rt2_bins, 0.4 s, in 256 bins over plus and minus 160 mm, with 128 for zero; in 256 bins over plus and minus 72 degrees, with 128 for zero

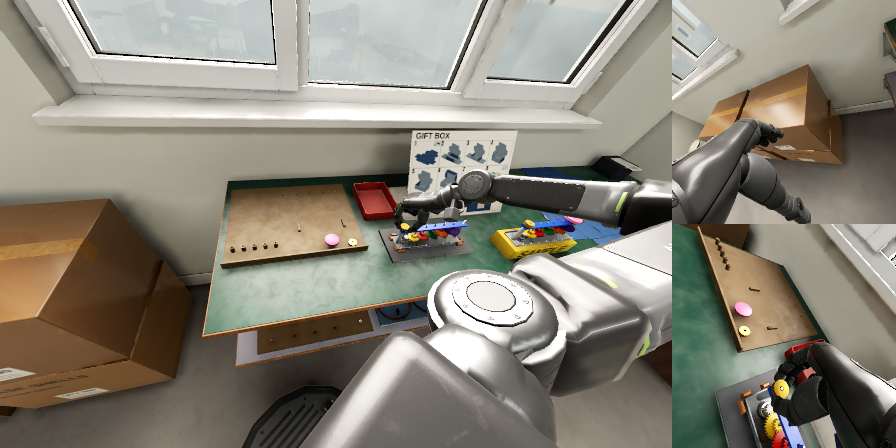R 251 -556 95, 0 0 -100, 99 10 0, 17, tips 15 31 124, 24 63 126, 6 63 125, -10 40 63, -21 39 57. L 450 241 248, 0 0 -100, -100 0 0, 96, tips 15 12 123, 21 -106 124, 4 -106 125, -13 -107 122, -28 -104 102. Base. Head -46 41. Camera 120 -61 559, 42 -54 -73, -71 -70 10

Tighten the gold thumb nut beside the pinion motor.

0 127 127 128 127 128 103 250 128 128 128 128 128 128 128 128 128 128 128 125 128 128 126 128 128 128 128 128 128 0 128 128 128 128 128 128 128 128 128 128 128 128 128 128 128 128 128 128 128 128
